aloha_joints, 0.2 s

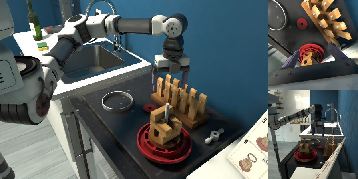R joints -40 104 79 106 73 96 55, 693 -122 176, 0 0 -100, 84 -54 0, 98. Torso joints 656. Base. Camera 175 -510 568, 56 63 -54, 75 -67 0
[-0.699, 1.821, 1.386, 1.847, 1.279, 1.673, 0.958, 0.89, 0.656, 0.000, 0.000, 0.000]

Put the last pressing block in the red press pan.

[-0.684, 1.779, 1.411, 1.686, 1.348, 1.702, 1.356, 0.89, 0.656, 0.000, 0.000, 0.000]
